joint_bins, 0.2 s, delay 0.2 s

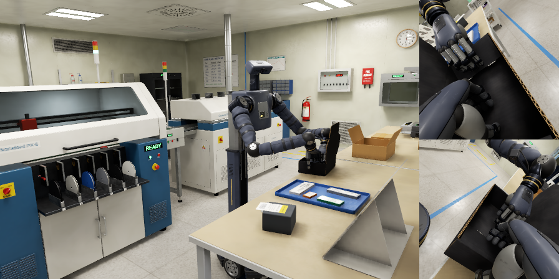R joints 36 22 -33 86 73 -88 -62, 503 -84 901, -1 5 -100, -12 99 5, 57, tips 15 11 124, 21 82 125, 4 83 126, -13 83 122, -27 85 109. L joints 32 25 -39 92 64 -73 -42, 502 73 868, 1 -1 -100, -20 98 -1, 31, tips 15 -23 125, 21 -69 125, 4 -69 125, -12 -69 122, -28 -72 109. Torso joints 762. Base. Camera 1244 -1837 1428, -65 73 -19, 75 66 -3

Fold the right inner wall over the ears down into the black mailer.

128 127 128 127 127 129 128 95 128 136 128 128 129 128 128 128 128 128 120 128 128 120 128 128 128 128 128 128 128 128 82 128 128 128 128 128 128 128 128 128 128 128 128 128 128 128 128 128 128 128
